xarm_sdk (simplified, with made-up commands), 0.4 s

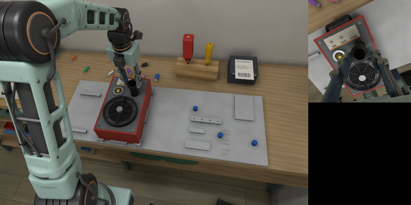R 497 -16 181, 0 0 -100, -19 -98 0, 45. Base. Camera -47 -259 862, 55 17 -82, 17 -98 -9
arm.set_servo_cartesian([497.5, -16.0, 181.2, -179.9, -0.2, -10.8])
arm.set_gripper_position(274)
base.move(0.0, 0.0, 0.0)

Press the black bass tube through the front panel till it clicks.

arm.set_servo_cartesian([498.1, -16.5, 175.4, -179.8, -0.2, -10.9])
arm.set_gripper_position(221)
base.move(0.1, 0.1, 0.0)
